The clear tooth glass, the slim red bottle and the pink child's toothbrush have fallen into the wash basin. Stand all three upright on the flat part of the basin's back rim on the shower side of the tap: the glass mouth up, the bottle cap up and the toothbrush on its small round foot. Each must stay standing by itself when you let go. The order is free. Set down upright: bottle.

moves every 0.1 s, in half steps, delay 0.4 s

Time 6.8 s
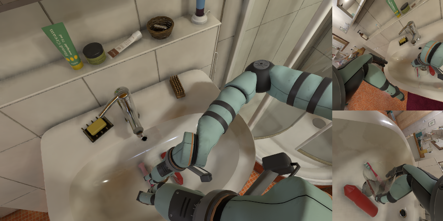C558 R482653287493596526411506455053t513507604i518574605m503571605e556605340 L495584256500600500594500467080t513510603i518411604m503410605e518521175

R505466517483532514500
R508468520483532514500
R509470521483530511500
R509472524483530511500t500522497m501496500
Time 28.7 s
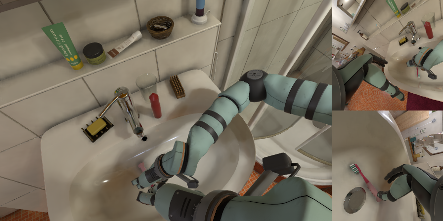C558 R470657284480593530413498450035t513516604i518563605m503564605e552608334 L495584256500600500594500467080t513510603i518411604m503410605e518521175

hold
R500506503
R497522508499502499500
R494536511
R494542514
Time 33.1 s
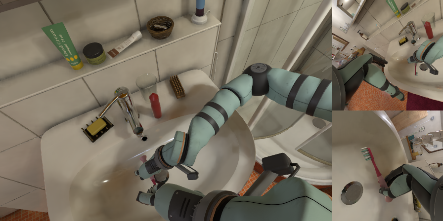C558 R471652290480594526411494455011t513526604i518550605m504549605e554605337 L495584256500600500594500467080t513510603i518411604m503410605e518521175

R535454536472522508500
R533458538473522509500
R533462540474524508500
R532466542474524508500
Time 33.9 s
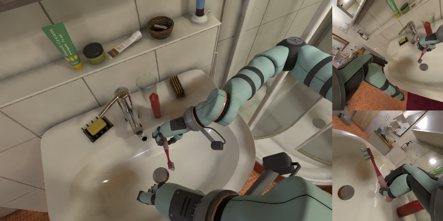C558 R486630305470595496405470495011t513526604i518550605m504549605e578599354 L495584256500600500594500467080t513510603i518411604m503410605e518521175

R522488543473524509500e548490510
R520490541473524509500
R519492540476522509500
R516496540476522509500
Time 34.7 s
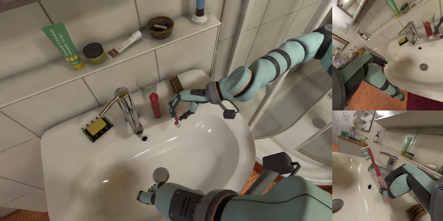C558 R496624323451583473416464541011t513526604i518550605m504549605e602595360 L495584256500600500594500467080t513510603i518411604m503410605e518522175

R504506530476524509500
R499508528476524509500
R497508525473522509500
R492508521473522509500
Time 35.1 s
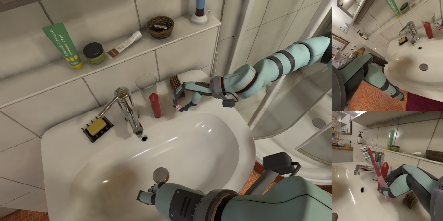C558 R497625331440572466428469562011t513526604i518550605m504550605e609599359 L495584256500600500594500467080t513510603i518411604m503410605e518522175

R490510518474524511500
R487508515474524511500
R484508512476524509500e481552477
R480508508480520508500e476544478
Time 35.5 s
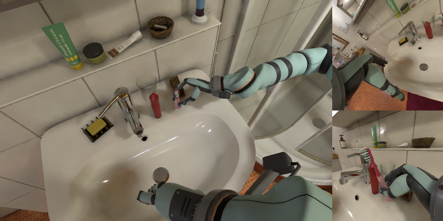C558 R497627338429561464442479579011t513526604i518550605m504550605e612608357 L495584256500600500594500467080t513510603i518411604m503410605e518522175

R480506502486514505500
R489502500491508503500
hold
Rt501511497i499495498m500494497
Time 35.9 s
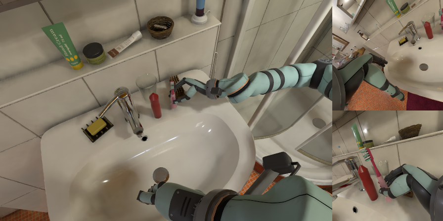C558 R493629342419548467458492590011t512526604i518550605m504550605e610620352 L495584257500600500594500467080t513510603i518411604m503410605e518522175

hold
hold
R501504499499502499500
R501512499496504496500
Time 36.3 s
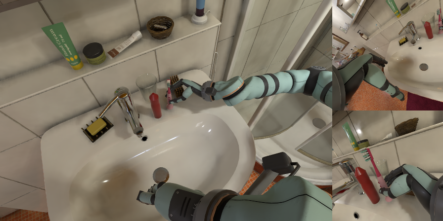C558 R490630342416545468463496593011t512526604i518550605m504550605e607625350 L495584256500600500594500467080t513510603i518411604m503410605e518521175

R500512497
R500508497499500499500t500508498i500496499m500496499
R503504497t500503500i500499500m500499500
R503502497t500499500i500501500m500501500
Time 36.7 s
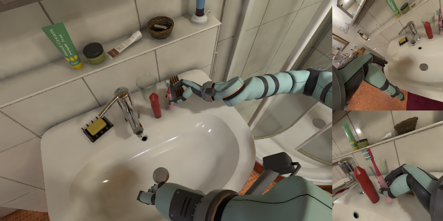C558 R491631343417545469464497593011t513525604i518550605m503549605e607626349 L495584256500600500594500467080t513510603i518411604m503410605e518521175

Rt500499500i500501500
Rt500498500i500502500m500502500
Rt500498500i500502500m500503500
Rt500495500i500506500m500507500
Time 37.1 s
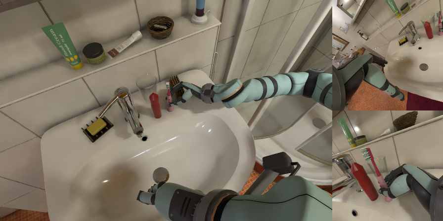C558 R491633342417546468464499593013t513525605i518550605m503550606e607627349 L495584256500600500594500467080t513510603i518411604m503410605e518521175

Rt500493500i500509500m500510500
Rt500495500
hold
hold
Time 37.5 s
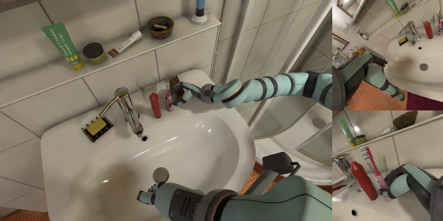C558 R490634342417546468464499593018t513522605i518553605m503553605e607627349 L495584257500600500594500467080t513510603i518411604m503410605e518521175

R503494500
R513488502
R525482506
R535474511
R544468511t500499500i500502500m500502500
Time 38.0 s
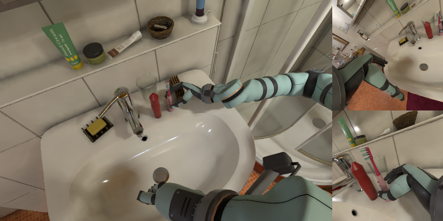C558 R491634342417546468464499593032t513517605i518561605m503562605e607627349 L495584256500600500594500467080t513510603i518411604m503410605e518521175

R552458503t500493500i500507500m500507500
R560450490t500487500i500513500m500512500e549456514
R557446470t500483500i500516500m500516500e542458512
R550446457t500482500i500517500m500517500e530466508
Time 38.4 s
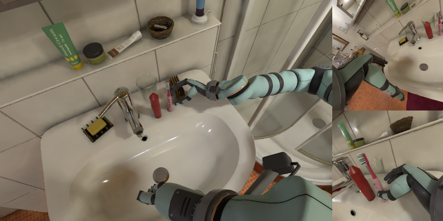C558 R495631344417546469464499593032t513517605i518561605m503562605e612624350 L495584256500600500594500467080t513510603i518411604m503410605e518521175

R539452457t500484498i500513499m500516499e517474506
R529462464i500509498
R517480478
R506492492m500502500
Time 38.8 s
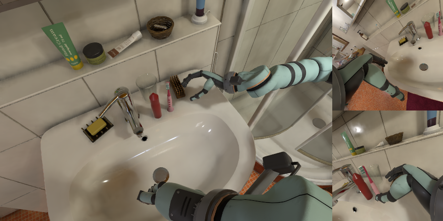C558 R507621342417546469464499593055t513505605i518574606m503573606e622615353 L495584257500600500594500467080t513510603i518411604m503410605e518522175

hold
hold
hold
hold
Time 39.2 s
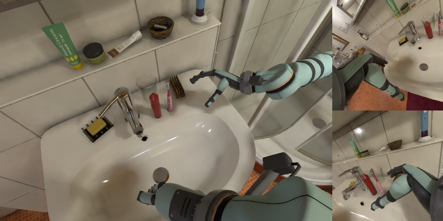C558 R514614335417546469464499593081t513490603i518588604m503589605e626611354 L495584256500600500594500467080t513510603i518411604m503410605e518522175

hold
R500496497
hold
R502496496
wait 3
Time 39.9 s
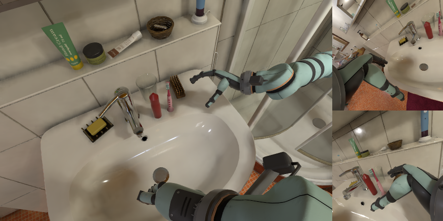C558 R514614335417546468464499593081t513490603i518589604m503590605e625611354 L495584256500600500594500467080t513510603i518411604m503410605e518521175

hold
hold
hold
hold
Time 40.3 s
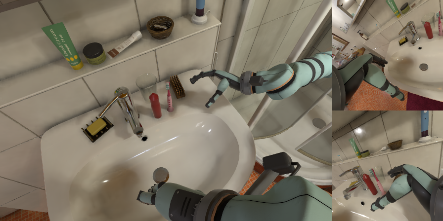C558 R514614335417546468464499593081t513490603i518589604m503590605e625611354 L495584256500600500594500467080t513510603i518411604m503410605e518521175

hold
hold
hold
hold
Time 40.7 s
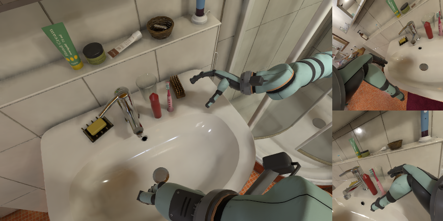C558 R514614335417546468464499593081t513490603i518589604m503590605e625611354 L495584256500600500594500467080t513510603i518411604m503410605e518521175

hold
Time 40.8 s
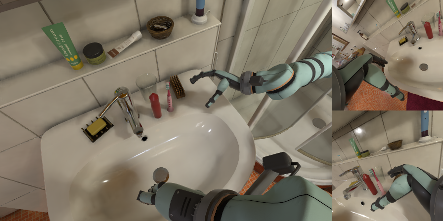C558 R514614335417546468464499593081t513490603i518589604m503590605e625611354 L495584256500600500594500467080t513510603i518411604m503410605e518521175

hold
hold
hold
hold
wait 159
done
